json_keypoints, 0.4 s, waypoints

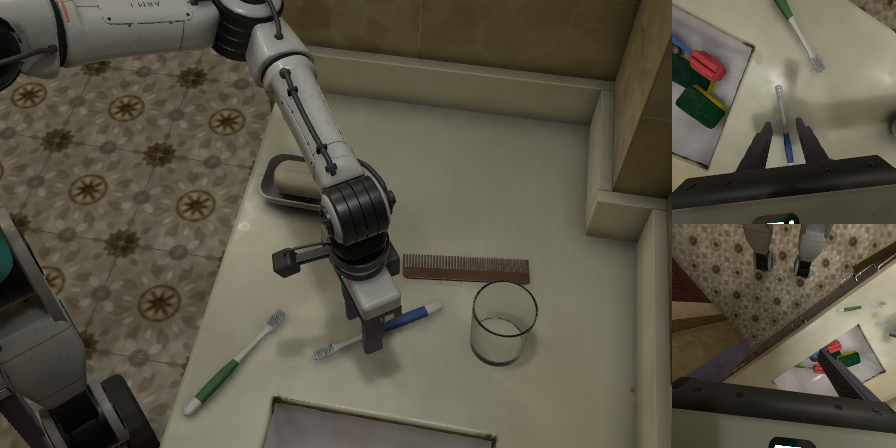R 437 53 289, 0 0 -100, 0 100 0, 128. L 382 507 30, 0 3 -100, -98 17 0, 44. Camera 836 201 1017, -50 30 -81, 55 83 -3
{"right": {"points": [437.3, 52.5, 409.2, 437.5, -21.4, 289.1, 437.4, 126.6, 289.2]}, "left": {"points": [381.3, 503.3, 150.2, 350.3, 512.7, 30.3, 413.3, 501.5, 30.2]}}

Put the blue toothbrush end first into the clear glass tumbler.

{"right": {"points": [437.2, 52.4, 409.2, 437.4, -21.5, 289.1, 437.4, 126.5, 289.2]}, "left": {"points": [381.0, 503.4, 133.0, 369.9, 509.4, 13.1, 393.5, 505.2, 13.1]}}
